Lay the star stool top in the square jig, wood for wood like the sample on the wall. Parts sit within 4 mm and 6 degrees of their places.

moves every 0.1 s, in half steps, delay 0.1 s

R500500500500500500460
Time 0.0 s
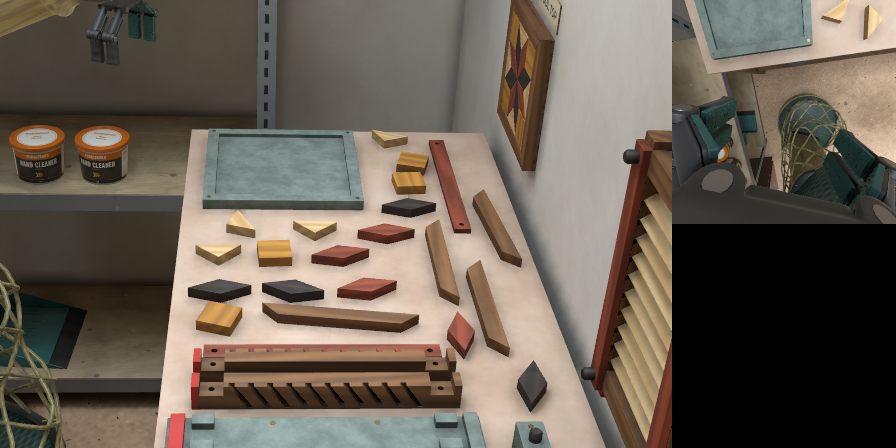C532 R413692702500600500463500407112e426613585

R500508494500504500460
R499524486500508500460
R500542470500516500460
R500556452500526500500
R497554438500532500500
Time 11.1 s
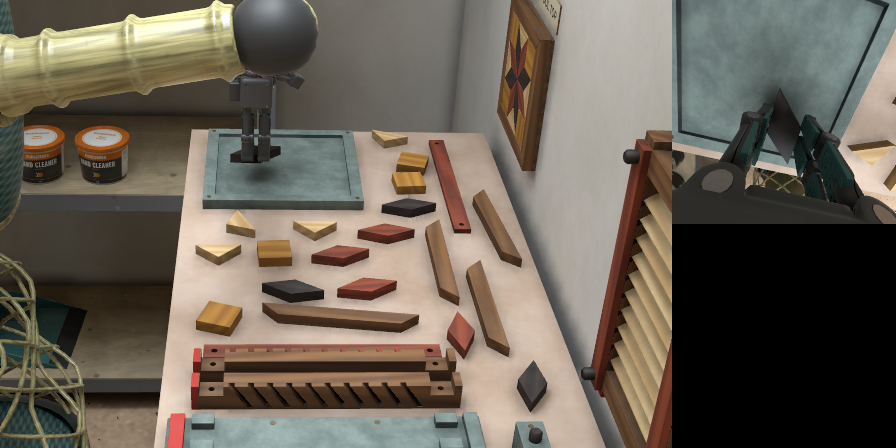C532 R470740710499600499503499400038e481641597

R501508516502496498500e501508516
R500502506
R502500500500500500500
hold
hold
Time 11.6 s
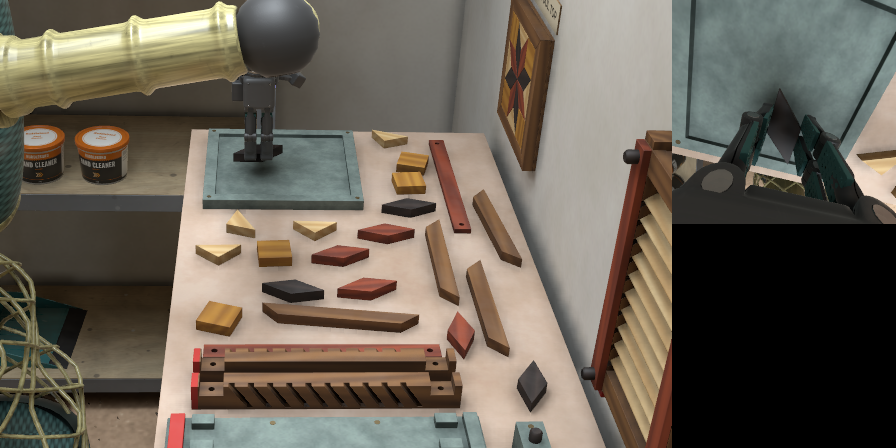C532 R470741712500600499505499400038e481642600

R498498500
hold
hold
R498500498
hold
R500498500
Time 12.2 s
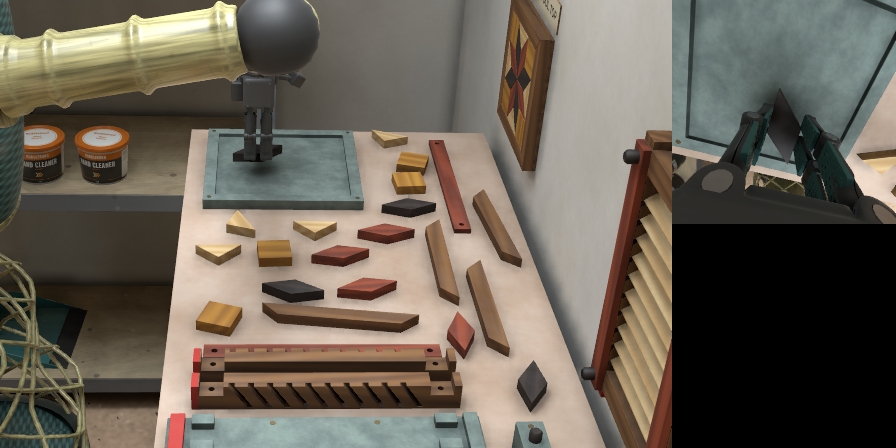C532 R470741712500600499505499400038e481642600

hold
hold
R498510500500500498500
R496520502500500496500
R496524502
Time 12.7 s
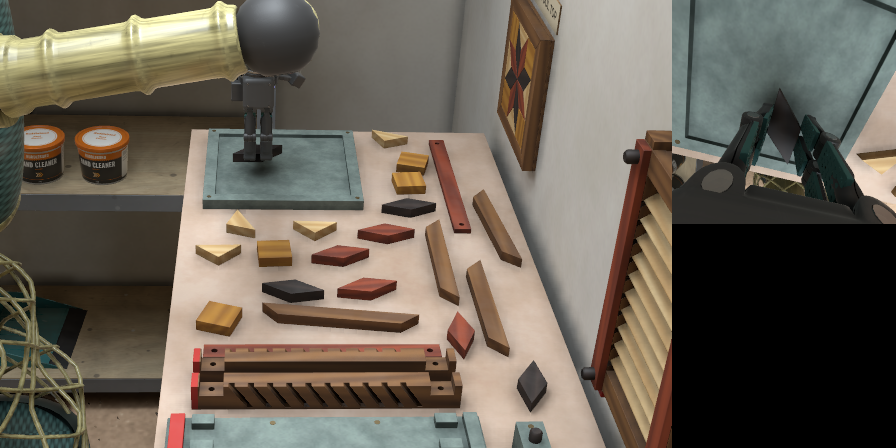C532 R470742712501600499505499400038e481643600

R498524502
R500520500
R500514500
R500508500
R500504500
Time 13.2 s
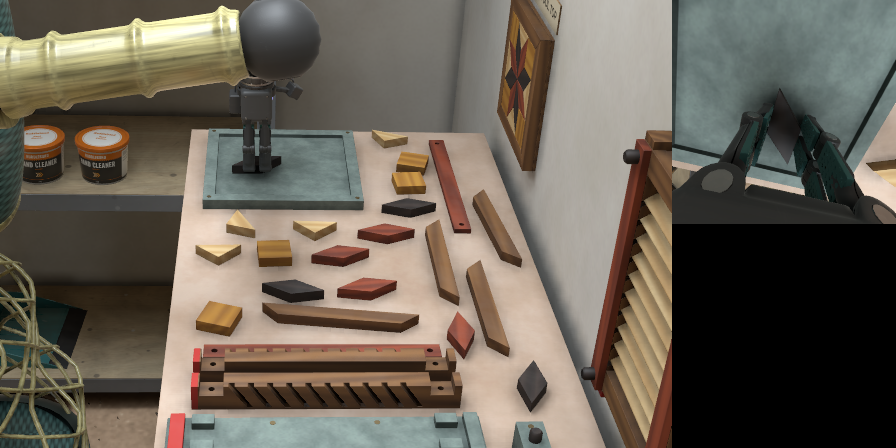C532 R470747712501600499505499400038e481645602

hold
R500500500500500500510
hold
hold
hold
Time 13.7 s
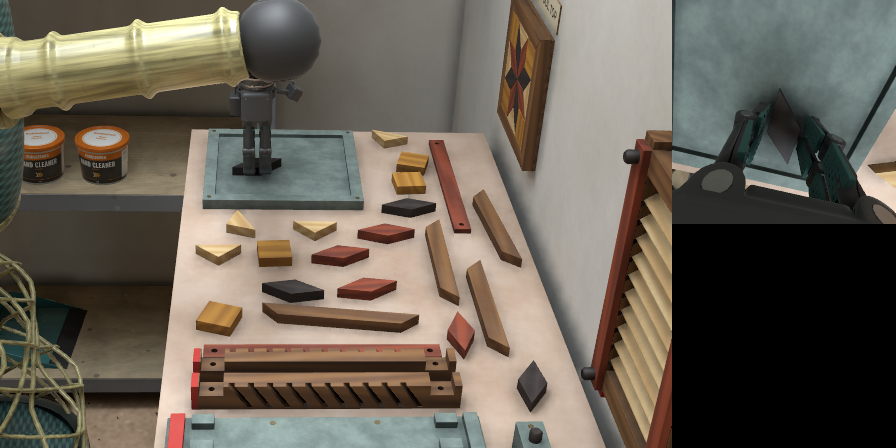C532 R470748712501600499505499400048e481645602

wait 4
R500502500
hold
hold
hold
R500484500
R500472498
